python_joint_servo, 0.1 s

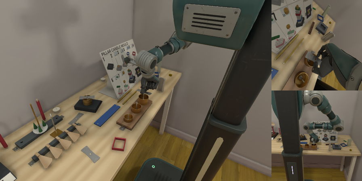R joints 22 42 -80 122 21 -111 168, 257 -141 80, 3 17 -98, 0 -98 -17, 10, tips 17 29 107, 18 63 108, 7 45 64, -10 43 57, -22 41 52. Torso joints 784. Base. Camera 0 478 530, 38 -75 -55, -87 -48 5
arm.servo_j([0.379, 0.736, -1.389, 2.135, 0.374, -1.935, 2.931])
arm.gripper.move(0.010)
arm.move_thumb(0.017, 0.029, 0.107)
arm.move_index(0.018, 0.063, 0.108)
arm.move_middle(0.007, 0.045, 0.064)
arm.move_ring(-0.010, 0.043, 0.057)
arm.move_little(-0.022, 0.041, 0.052)
torso.move(0.784)
base.move(0.000, 0.000, 0.000)

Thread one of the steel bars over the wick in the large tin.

arm.servo_j([0.374, 0.730, -1.392, 2.115, 0.365, -1.920, 2.928])
arm.gripper.move(0.005)
arm.move_thumb(0.017, 0.031, 0.105)
arm.move_index(0.019, 0.058, 0.105)
arm.move_little(-0.021, 0.041, 0.052)
